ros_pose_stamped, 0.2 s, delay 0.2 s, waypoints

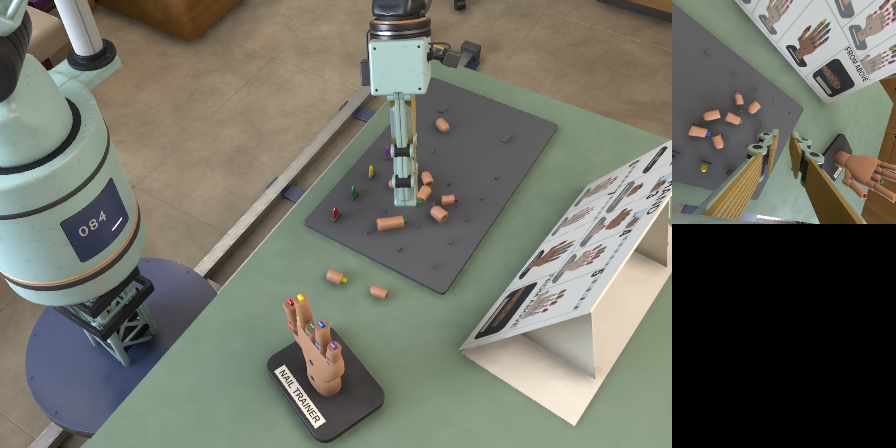R 618 260 117, 29 -38 -88, 34 -82 46, 23. Base. Camera 972 -414 968, -37 51 -78, 84 55 -5
pose: {position: {x: 0.6177, y: 0.2601, z: 0.1171}, orientation: {x: 0.948, y: 0.205, z: 0.103, w: 0.222}}
gripper: {position: 0.0229}
base: {forward: 0.0000, left: 0.0000, turn_left: 0.000}

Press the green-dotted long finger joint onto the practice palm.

pose: {position: {x: 0.6159, y: 0.2745, z: 0.1014}, orientation: {x: 0.945, y: 0.270, z: 0.069, w: 0.169}}
base: {forward: 0.0000, left: 0.0002, turn_left: 0.000}
